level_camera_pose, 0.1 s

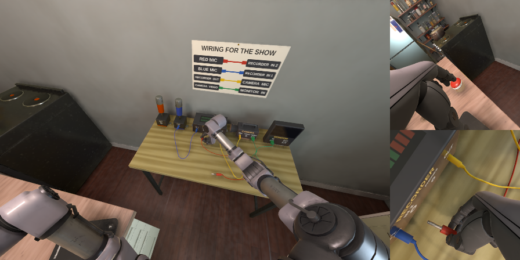R 57 725 558, -73 64 24, 62 77 -16, 8, tips 15 34 124, 21 58 126, 5 58 125, -12 43 56, -28 41 50. L -447 469 73, -3 100 9, 92 7 -40, 96, tips 15 12 123, 26 -105 124, 5 -106 125, -16 -106 122, -40 -102 103. Base. Head -46 49. Camera 779, 0 75 66, 100 0 0
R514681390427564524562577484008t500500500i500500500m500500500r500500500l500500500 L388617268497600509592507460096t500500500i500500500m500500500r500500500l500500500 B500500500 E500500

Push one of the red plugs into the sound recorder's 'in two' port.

R515683394427565524561576478000t504520493i499486495m500493497
